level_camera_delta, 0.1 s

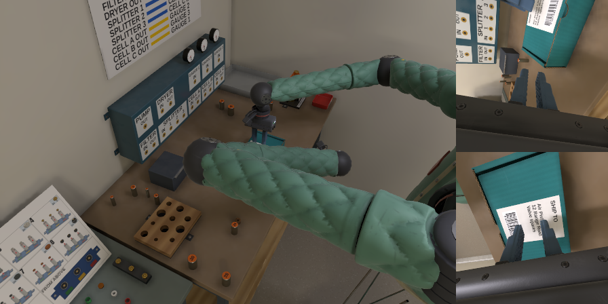R 136 924 1032, 1 99 -16, -88 8 46, 28. L 205 900 883, -78 47 41, 42 88 -21, 14. Camera 1034, 1 69 73, 100 -1 0

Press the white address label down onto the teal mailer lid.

R518512488516499502500 L496488467500499500500
